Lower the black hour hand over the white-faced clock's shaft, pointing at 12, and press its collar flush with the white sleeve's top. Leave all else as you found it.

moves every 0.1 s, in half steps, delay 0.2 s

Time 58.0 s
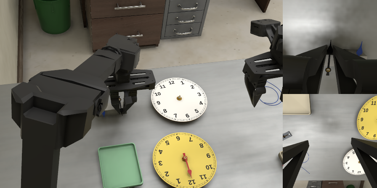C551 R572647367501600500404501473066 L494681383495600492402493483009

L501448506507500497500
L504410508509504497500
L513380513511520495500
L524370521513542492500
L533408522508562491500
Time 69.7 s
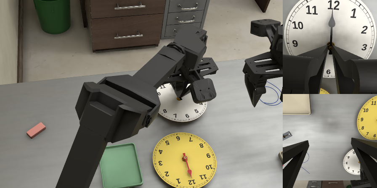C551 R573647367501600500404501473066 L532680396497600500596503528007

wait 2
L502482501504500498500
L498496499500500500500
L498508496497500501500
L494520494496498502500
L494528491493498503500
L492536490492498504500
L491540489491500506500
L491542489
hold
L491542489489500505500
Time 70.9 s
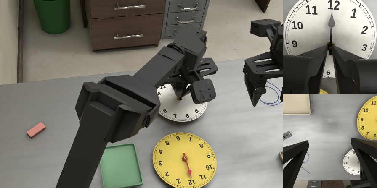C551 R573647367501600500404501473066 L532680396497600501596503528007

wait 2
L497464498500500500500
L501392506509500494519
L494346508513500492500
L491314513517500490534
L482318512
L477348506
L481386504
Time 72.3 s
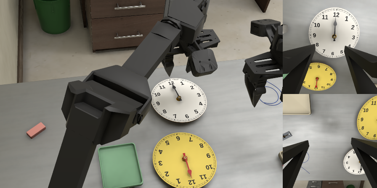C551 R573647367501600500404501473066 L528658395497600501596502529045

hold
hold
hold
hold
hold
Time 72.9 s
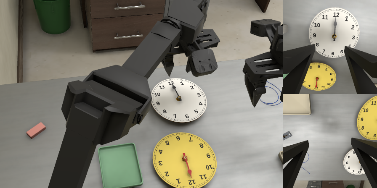C551 R573647367501600500404501473066 L528657395497600501596502529045

done
